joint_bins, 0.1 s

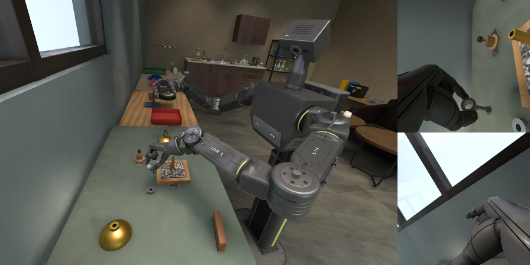R joints 17 51 7 111 108 -41 33, 525 -255 294, 19 97 -14, 95 -14 29, 61, tips 13 -11 103, 13 89 104, 5 37 62, -8 34 56, -17 33 50. L joints 77 34 -87 102 31 -51 20, 612 40 98, 56 17 -81, -52 83 -18, 9, tips 13 -24 104, 14 -54 105, 6 -38 53, -9 -35 47, -18 -35 43. Torso joints 723. Base. Camera 645 559 512, -32 -83 -46, -95 30 11

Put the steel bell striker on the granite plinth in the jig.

128 128 128 128 128 128 128 194 128 128 128 128 128 128 128 128 128 128 128 128 128 128 128 130 130 124 132 120 129 123 0 128 128 128 128 128 128 128 128 128 128 128 128 128 128 128 128 128 128 128
